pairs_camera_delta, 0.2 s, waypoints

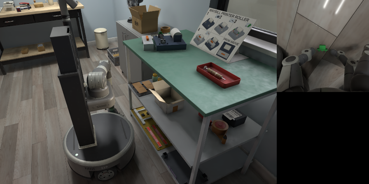R -272 321 2095, 3 82 57, 63 -46 63, 49, tips 0 -37 176, 30 125 157, 0 35 178, -30 122 159. Base. Camera 1478, -3 -82 -57

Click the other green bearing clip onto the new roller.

position x=+0 y=+5 z=+4 rotation rx=+0.1 ry=+0.0 rz=+0.0 grip=+1 thumb thumb_x=+0 thumb_y=+0 thumb_z=+0 index index_x=+0 index_y=+0 index_z=+0 middle middle_x=+0 middle_y=+0 middle_z=+0 ring ring_x=+0 ring_y=+4 ring_z=-4 | base forward=+0 left=+0 turn_left=+0.0
